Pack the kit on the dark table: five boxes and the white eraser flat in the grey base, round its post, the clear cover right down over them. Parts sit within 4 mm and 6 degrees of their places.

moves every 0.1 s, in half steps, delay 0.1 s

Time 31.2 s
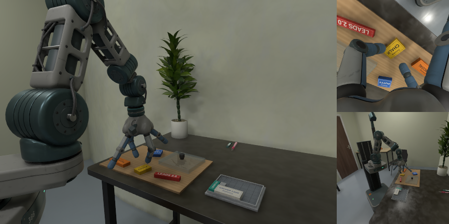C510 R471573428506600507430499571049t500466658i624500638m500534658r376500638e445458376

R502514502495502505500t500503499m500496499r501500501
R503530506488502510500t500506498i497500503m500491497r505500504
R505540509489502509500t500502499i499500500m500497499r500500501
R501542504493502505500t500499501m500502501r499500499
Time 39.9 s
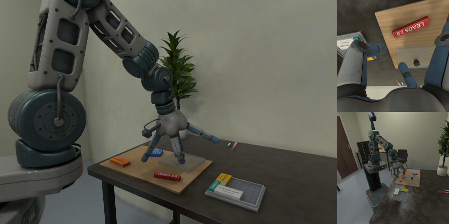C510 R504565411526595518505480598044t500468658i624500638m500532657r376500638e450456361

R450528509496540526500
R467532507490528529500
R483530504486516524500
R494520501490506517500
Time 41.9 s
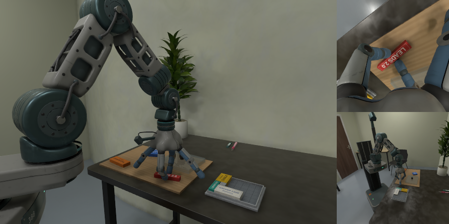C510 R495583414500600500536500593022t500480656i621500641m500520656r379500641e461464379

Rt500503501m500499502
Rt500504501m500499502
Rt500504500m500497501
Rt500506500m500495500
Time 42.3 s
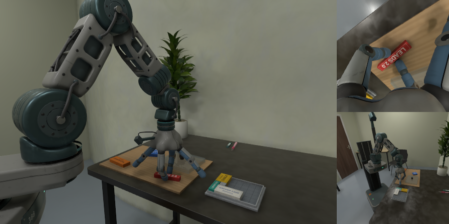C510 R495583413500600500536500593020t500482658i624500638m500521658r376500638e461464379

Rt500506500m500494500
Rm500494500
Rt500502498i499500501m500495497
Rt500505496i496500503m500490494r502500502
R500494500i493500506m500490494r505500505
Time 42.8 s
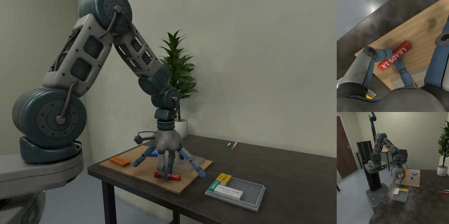C510 R495583413500600500536500593014t500485659i624500638m500518659r376500638e461464379

R502478500t500507497m500489495r507500506
R510460497503500494500i493500505r507500505
R521446493510502487500t500507497i493500505r507500505
R538438489520504474500i493500505r507500505
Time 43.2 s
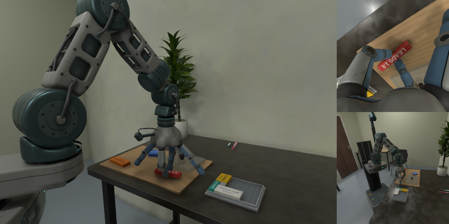C510 R495579413501600501536499593013t500485658i617500644m500517658r382500643e459462377

R557436484525508463500i493500505r507500505
R584444479523510465500i493500505r507500505
R608454477513512478500i493500504r507500504
R625468475506514489500i493500504r507500504
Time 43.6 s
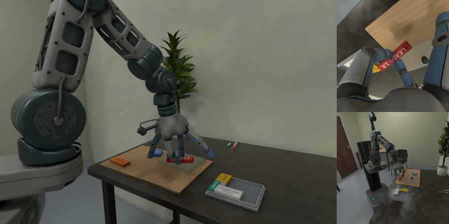C510 R508566411523596515537477590013t500485658i609500650m500518658r390500649e452457364

R631484474503516494500i493500504r507500504
R629502474503514496500i493500504
R627518473501514496500r505500503
R614530478497514506500r505500503
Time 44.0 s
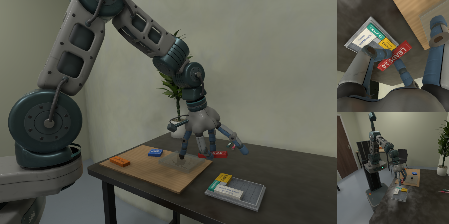C510 R534562406530594515545472585013t500485658i601500654m500517658r398500653e464461364

R597542483491510521500
R574548488485508532500
R549548493485506536500
R531540498487504533500
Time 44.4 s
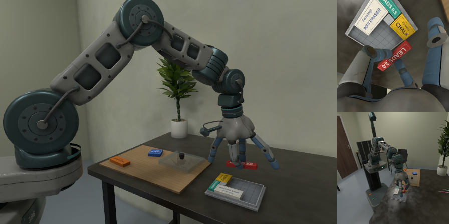C510 R554570401518598507554484582013t500485658i598500656m500517658r402500656e483476369

R516534498491500523500
R508526499494500511500
R502512500
hold
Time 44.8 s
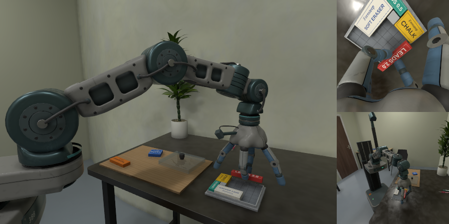C510 R558578400500600500557500582013t500485658i598500656m500517658r403500656e494495373

R502500502
hold
hold
hold
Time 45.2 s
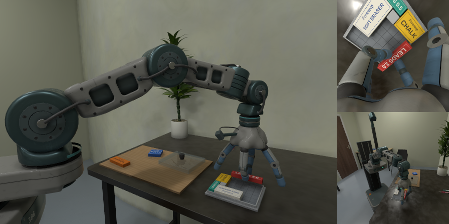C510 R558579400500600500557500582013t500485658i598500656m500517658r403500656e494495374

R498502498
R498504498502500500500
R498506498
R500508498
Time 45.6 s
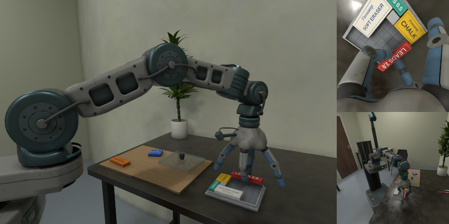C510 R558579400500600501557500582013t500485658i598500656m500517658r403500656e494495373

R500510500
R500508500
R498506502
R498504502
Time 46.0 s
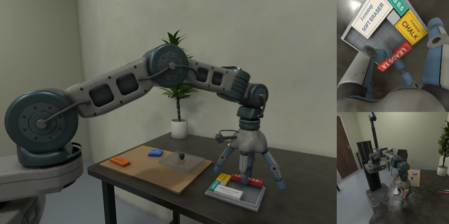C510 R558581400500600501557499582013t500485658i598500656m500517658r403500656e494496373

R498506502
R500510500
R502510502
R504506503
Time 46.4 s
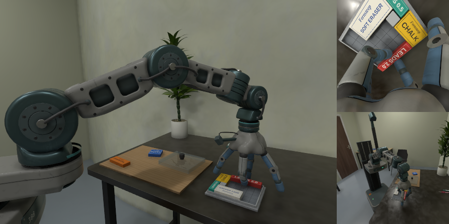C510 R558583400500600501557500582013t500485658i598500656m500517658r403500656e494496373

R504504503
hold
R500502500
hold
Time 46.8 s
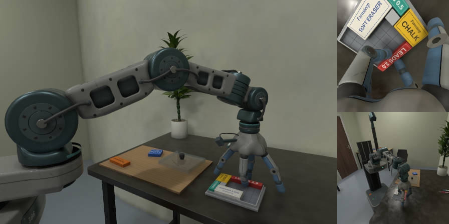C510 R558583401500600501557499582013t500485658i598500656m500517658r403500656e495497373

hold
Rt500505498m500492497
Rt500502499m500497499
Rt500499500m500501500
Rt500497500m500503500
Rt500495500m500505500
Rt500486499i513500493m500513499r487500493
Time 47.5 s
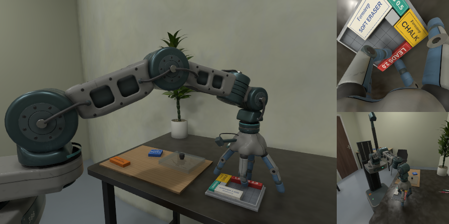C510 R558583401500600501557499582017t500483658i598500656m500519658r403500656e495497373

Rt500489499i518500489m500513499r480500488
Rt500493500i518500488m500507500r480500487
Rm500501500r485500488
Ri506500495m500498500r490500492
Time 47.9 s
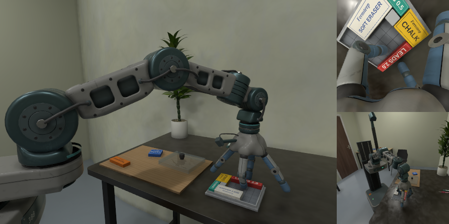C510 R558584401500600501557499582040t500471657i613500647m500531657r387500647e495497373

R500498500i506500495
R498486502i505500495r496500497
R494472503i505500495
R481458509503500494500
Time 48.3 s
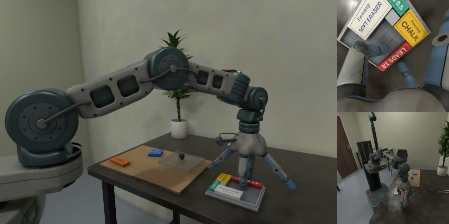C510 R558583401500600501557499582039t500471658i621500641m500529657r377500639e494497373

R464452515506500489500
R447452519509500477500
R434456523514502470500e417392472
R422460525517502468500e408402467
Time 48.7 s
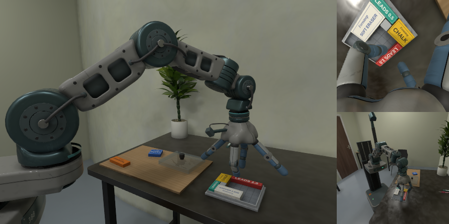C510 R552574404509599505557491582039t500471658i624500639m500529657r376500638e486481372

R403464531518502474500e403418472
R387470541514502484500e405436483
R380474546511502493500
R381480544508502503500
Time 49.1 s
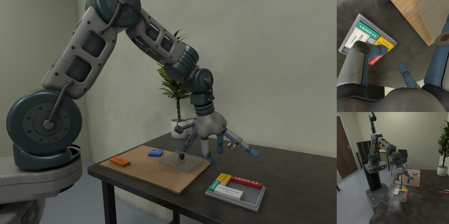C510 R533565411529594516554470579038t500471658i624500638m500529657r376500638e466463367

R380484548505502507500
R380490548505502509500
R380494548505500509500
R382496546505500509500
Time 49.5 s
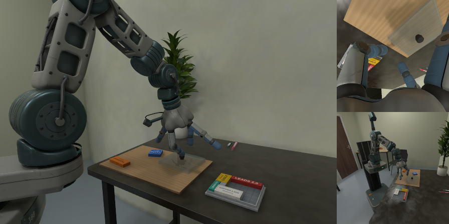C510 R508562421527594521556467576038t500471658i624500638m500529657r376500638e451457366

R382498548505500509500
R382502548505502509500
R382506548505502511500
R382510548505500511500
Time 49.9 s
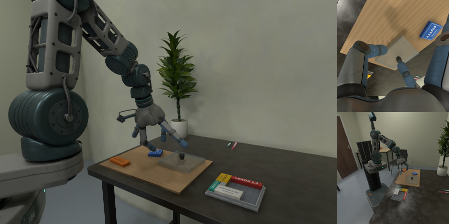C510 R483561431522594524559467574038t500471658i624500638m500529657r376500638e440455367

R387514545503500508500
R395518542501500508500
R408522538498500512500
R425526532492500513500
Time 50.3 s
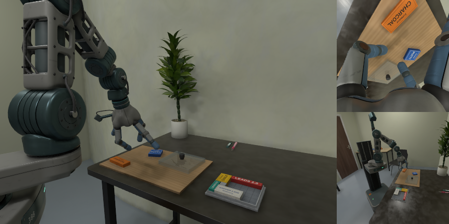C510 R460564441517595526561469573038t500471658i624500638m500529657r376500638e433454372

R442528526486502514500
R457530520480500513500
R476528513478500511500
R491522507481500509500
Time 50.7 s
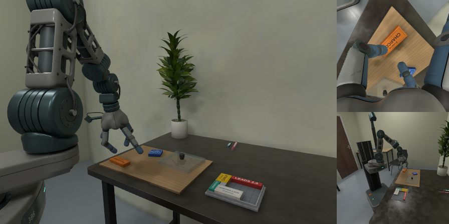C510 R446570447508598517564482575038t500471658i624500638m500529657r376500638e431456384

hold
R500502500
hold
hold
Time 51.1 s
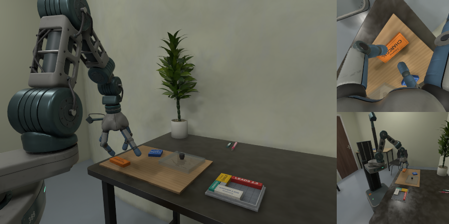C510 R445573447504600508565491576038t500471658i624500638m500529657r376500638e432458390

R502514502494500503500t500496500m500503500
R502530502487500506500m500504500
R501540504487500506500
R502542502492500503500m500502500
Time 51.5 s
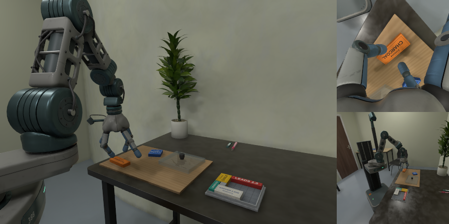C510 R445576447502600504565496576043t500469658i624500638m500531657r376500638e433460394

R502534500496500501500
R500522500
R500510500
hold
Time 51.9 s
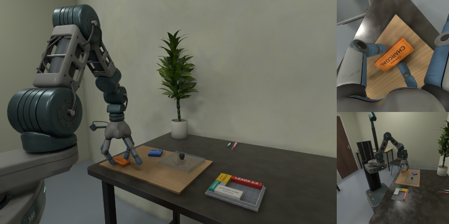C510 R445583448500600500565500576046t500467658i624500638m500533657r376500638e435464401

hold
hold
Rt500506500m500495500
hold
Rt500506500m500495500
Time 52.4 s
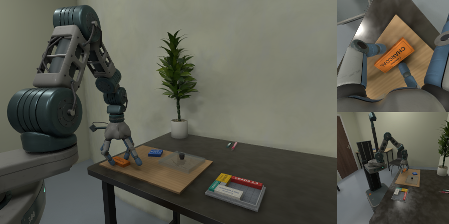C510 R445583448500600500565500576045t500468658i624500638m500532657r376500638e435464401

Rt500506500m500495500
Rt500506500m500495500
Rt500502499m500497499
Rt500504497i498500501m500493496r502500502
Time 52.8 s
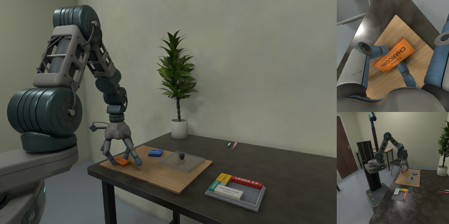C510 R445583448500600500565500576034t500475658i624500638m500528658r376500638e435464401

Rt500506496i494500505m500489495r506500506
R502494500500502500500t500506497i493500506m500490496r507500506
R504480499t500506498i493500505r507500506
R513462492504506499500i493500505r507500506
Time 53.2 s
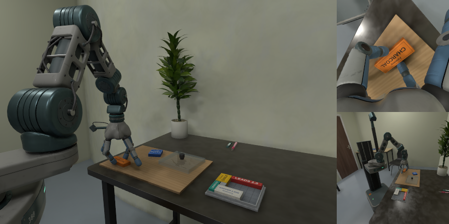C510 R445583448500600500565500576033t500475657i619500642m500527657r380500642e435464401

R529450482511510495500i493500505m500490496r507500505
R549444468522518489500i493500505r506500504
R569446455532526484500i493500505r505500503
R589452444535534483500i493500504r506500504e510474384
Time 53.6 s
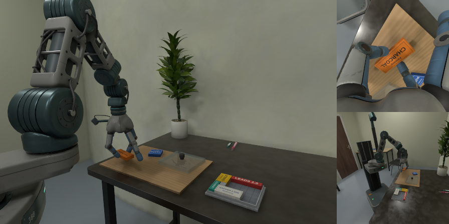C510 R451574444504600508571492570033t500475657i611500648m500527657r388500648e435458389

R604460438526540486500i493500504r507500504e516484401
R610468437515542492500i492500504r507500504
R612476437508544497500i493500504r504500502
R616482436506544501500i494500503r504500502
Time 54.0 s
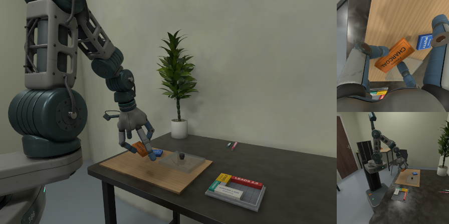C510 R472565432518595524585472546033t500475657i603500653m500527657r396500653e437454368

R618486436504544503500r504500502
R616490436504542503500
R616494436504542501500
R616500434506544501500r503500501
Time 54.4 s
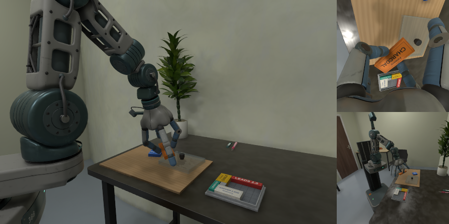C510 R496562419524595520595473516033t500475657i598500656m500527657r400500655e444455363

R616504434506544501500
R616508434506544501500
R616512436506542501500
R614518437506542503500
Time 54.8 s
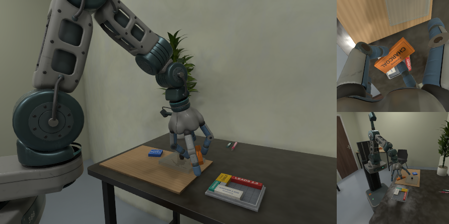C510 R521562405529595516595474484033t500475657i598500656m500527657r403500656e455457362

R612524439505542507500
R603530444500538514500
R590534452495532523500
R572538464491526533500
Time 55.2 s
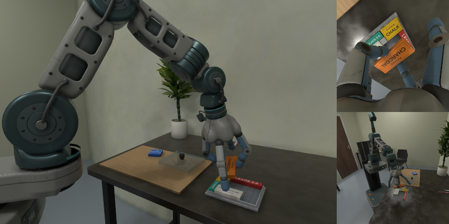C510 R544567392526596510588481456033t500475657i598500656m500527657r403500656e472465362

R556542476491518537500
R538538485492512529500
R519532493494506517500
R506520497
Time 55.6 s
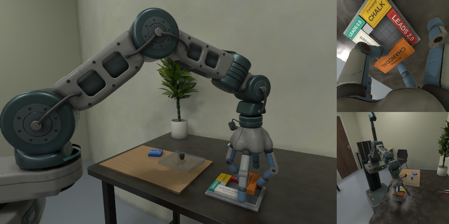C510 R555576385503600501583499444033t500475657i598500656m500527657r403500656e490483364

hold
hold
hold
R500500502500500500500
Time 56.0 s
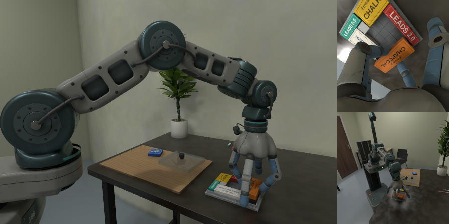C510 R556578385500600500583500444033t500475657i598500656m500527657r403500656e492486365

hold
hold
R500502500
R500508502498500498500
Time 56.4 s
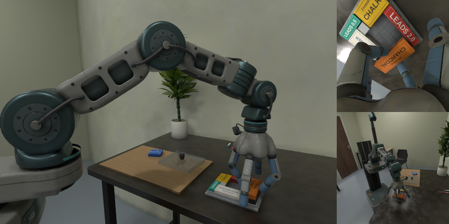C510 R556579385500600500583500444033t500475657i598500656m500527657r403500656e492486365

R498512502
R498512502
R500508500
R502506502
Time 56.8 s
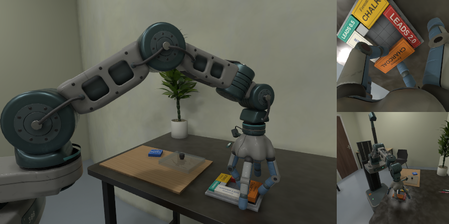C510 R556581385501600499583499444033t500475657i598500656m500527657r403500656e492487365

R502508502
R500510500
R502508498
R503506496
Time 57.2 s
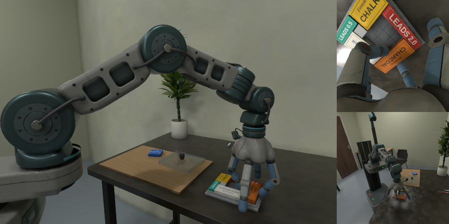C510 R556583385501600499583499444033t500475657i598500656m500527657r403500656e493488366

R503504496
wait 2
Rt500504498m500492497
Rt500501499m500497499
Rt500499500m500501500
Rt500497500m500503500
Rt500495500m500506500
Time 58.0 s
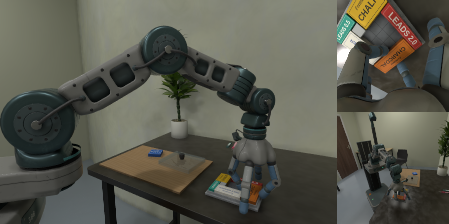C510 R556583385501600499583499444034t500474657i598500656m500527657r403500656e493488366

Rt500487500i513500493m500512500r487500493
Rt500490500i518500489m500508500r485500492
Ri520500488r485500491
Ri516500489r486500490
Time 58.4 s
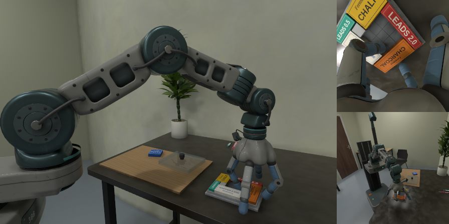C510 R556583385501600499583499444054t500463657i607500651m500537657r394500652e493488366

Ri510500492r487500490
Ri506500495
R498488502r494500495
R495472505500500498500i502500498
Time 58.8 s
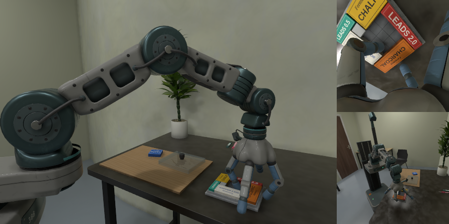C510 R556583385501600499583499444056t500462657i622500640m500537657r379500641e493488366

R484456516503498492500
R472448530506496485500r499500499
R453444548510492471500
R439448562513490462500
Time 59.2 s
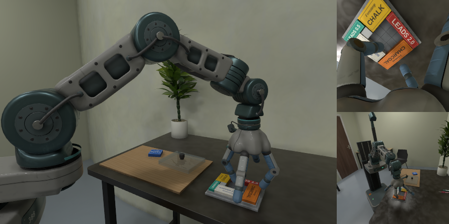C510 R554575388507600501583495445056t500462657i624500639m500537657r376500639e487480366

R423454576515488464500
R415462585514488476500
R412470593510486489500
R412478597506486499500
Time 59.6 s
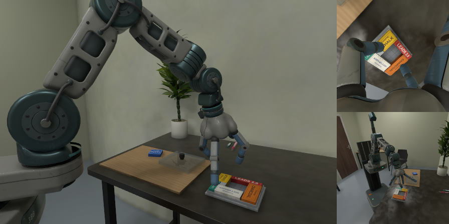C510 R540565404530594513584480450056t500462657i624500638m500537657r376500638e467463367

R412484597504486503500
R412488597501486504500
R412492597501484504500
R412498597503484505500e469500534
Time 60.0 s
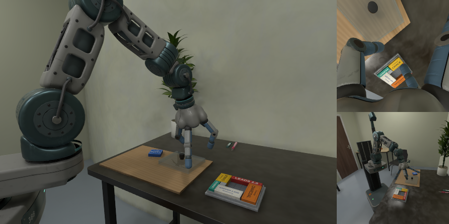C510 R521561424529594519589481458056t500462657i624500638m500537657r376500638e456460374

R412502597504486503500e473502537
R414506597504486503500
R414510597504486503500
R418516592503486505500
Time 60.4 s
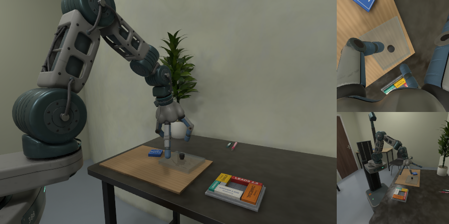C510 R503562445525594524593484467056t500462657i624500638m500537657r376500638e450460382

R426520581501488506500
R436526570497488508500
R451528558488490510500
R463530545480494515500
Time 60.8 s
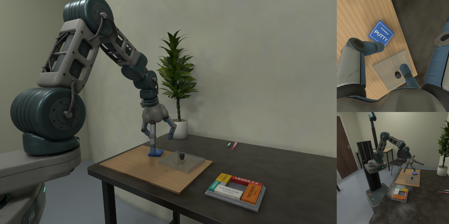C510 R487566462519595526596488476056t500462657i624500638m500537657r376500638e446463393

R478530529475496517500
R490526515478498515500
R497516504486500510500
hold
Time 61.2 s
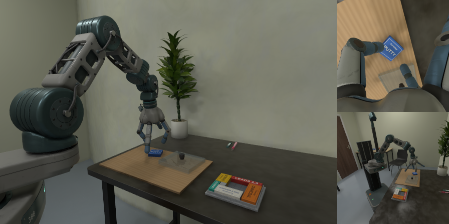C510 R481572469507599511598495481056t500462657i624500638m500537657r376500638e448471406

R500500500
hold
hold
R502514502493498505500t500496500m500505500
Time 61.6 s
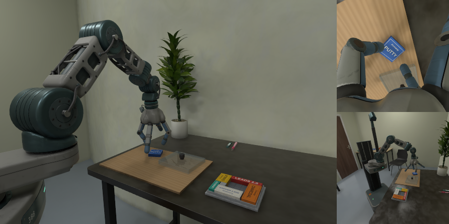C510 R481573469506599509598496481056t500462657i624500638m500537657r376500638e449472407

R502530502487498508500
R501542504487500508500m500504500
R502540502491500505500
R502532498
